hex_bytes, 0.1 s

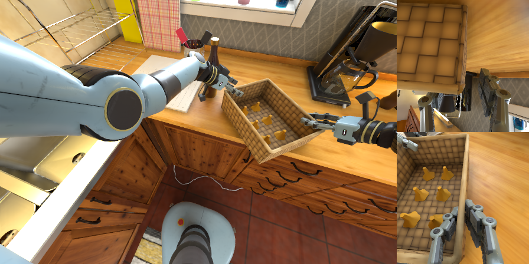R 396 386 305, -41 57 71, 89 6 46, 5. L 165 375 463, 79 57 22, -31 5 95, 56. Camera 464, 0 84 54, 100 0 0

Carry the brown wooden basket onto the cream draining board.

8008007FF800800800FF080D80881E80080080076A
